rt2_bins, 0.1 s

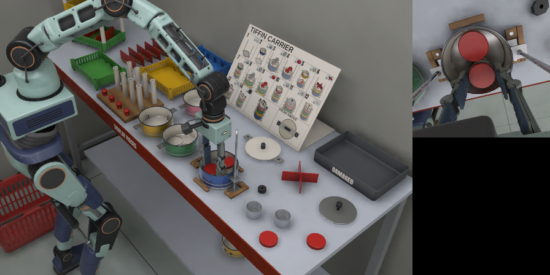R 319 -542 65, 1 0 -100, -1 -100 0, 49. Base. Camera -351 -1339 1011, 49 61 -63, 78 -63 0

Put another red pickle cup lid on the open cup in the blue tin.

0 128 128 128 128 128 128 145 128 128 128
